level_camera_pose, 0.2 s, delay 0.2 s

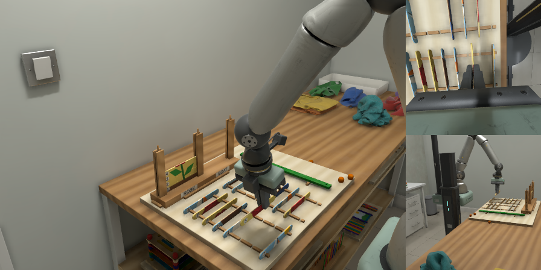R 143 489 685, 19 96 20, 73 0 -68, 3. Base. Camera 593, -1 40 92, 100 2 0
R536622421519596520573500432003 B500500500

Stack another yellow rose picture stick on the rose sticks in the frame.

R522606435519596520573500432000
